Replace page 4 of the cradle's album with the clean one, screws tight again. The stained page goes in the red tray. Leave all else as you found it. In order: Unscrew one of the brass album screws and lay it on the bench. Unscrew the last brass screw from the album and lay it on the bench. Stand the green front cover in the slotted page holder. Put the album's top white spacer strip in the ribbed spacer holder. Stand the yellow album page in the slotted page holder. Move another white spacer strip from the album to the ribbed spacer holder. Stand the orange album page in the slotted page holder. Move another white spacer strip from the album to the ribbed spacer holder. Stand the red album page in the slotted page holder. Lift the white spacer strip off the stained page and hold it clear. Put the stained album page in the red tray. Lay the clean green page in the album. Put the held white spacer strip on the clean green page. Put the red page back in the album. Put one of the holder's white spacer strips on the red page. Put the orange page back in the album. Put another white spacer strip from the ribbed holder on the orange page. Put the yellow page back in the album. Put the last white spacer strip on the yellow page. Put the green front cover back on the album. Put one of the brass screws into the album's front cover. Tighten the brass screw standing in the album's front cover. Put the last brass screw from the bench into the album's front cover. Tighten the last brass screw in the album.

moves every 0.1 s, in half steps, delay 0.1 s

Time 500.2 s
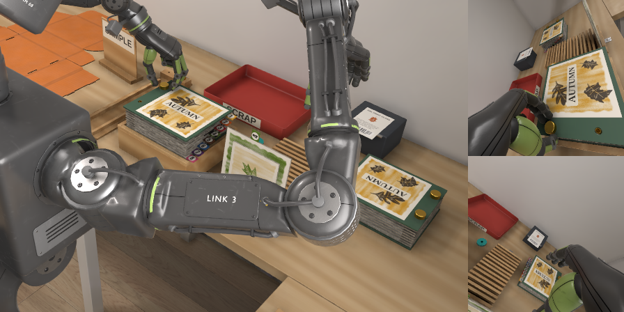C538 R550631472500600500559500581096t515488623i521606624m504606625r487607622l472604602e539626389 L471679547499600500406500533027t516474624i524432625m506433625r490460564l478460557e375633553

L500500500502600499500r500500502l500500501
L500498497502604499500
L500498497502604499500e604506484
L500498497502598499500l501501501
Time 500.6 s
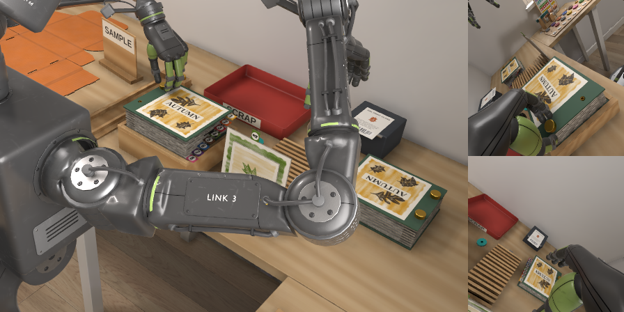C538 R550631472500600500559500581096t515488623i521606624m504606625r487607622l472604602e539626389 L472679547500600499453501588027t516474624i524432625m506433625r490460566l478460558e392638551

L499496498500562500500
L497498500501524502500
hold
hold
